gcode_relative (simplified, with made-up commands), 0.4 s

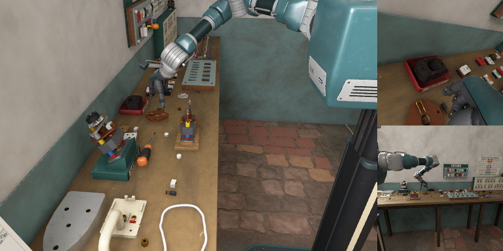R 572 -304 897, 7 5 -100, 57 -82 0, 70, tips 15 -11 123, 15 104 124, 7 43 74, -10 40 66, -21 39 60. Base. Camera 346 686 1375, 9 -86 -51, -99 -10 0

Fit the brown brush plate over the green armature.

G91 G1 X7.6 Y-17.0 Z-34.0 A-2.2 B3.1 C5.6 S69.8
